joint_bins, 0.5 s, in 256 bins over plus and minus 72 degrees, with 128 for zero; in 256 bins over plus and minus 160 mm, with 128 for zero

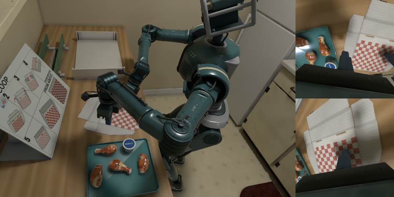R joints 87 -1 -98 97 -119 67 -72, 408 161 17, 35 33 -88, 1 -94 -34, 0. L joints 110 73 -106 109 96 -92 34, 411 363 91, 0 2 -100, -3 -100 -2, 0. Torso joints 343. Base. Camera 225 865 737, 6 -73 -68, -98 -18 12

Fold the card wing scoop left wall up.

128 125 127 134 125 132 138 0 128 128 128 128 128 128 128 2 128 128 128 128
